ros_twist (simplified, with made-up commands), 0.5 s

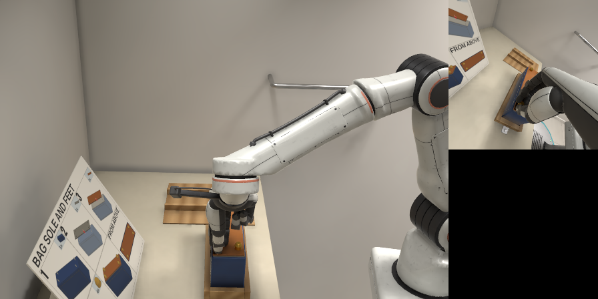R 567 104 140, 2 0 -100, 14 -99 0, 4, tips 22 56 175, 34 79 177, 8 84 177, -14 57 86, -30 57 78. Base. Camera 431 1058 862, 12 -89 -45, -99 -16 4

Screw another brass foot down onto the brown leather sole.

twist: {linear: {x: 0.003, y: -0.002, z: -0.003}, angular: {x: 0.01, y: 0.00, z: -1.59}}
gripper: {position: 0.000}
thumb: {thumb_x: 0.000, thumb_y: 0.000, thumb_z: 0.000}
index: {index_x: 0.000, index_y: -0.002, index_z: -0.001}
middle: {middle_x: 0.000, middle_y: 0.000, middle_z: 0.000}
ring: {ring_x: -0.001, ring_y: 0.003, ring_z: -0.012}
little: {little_x: -0.003, little_y: 0.003, little_z: -0.008}
cmd_vel: {linear: {x: 0.000, y: 0.000}, angular: {z: 0.000}}
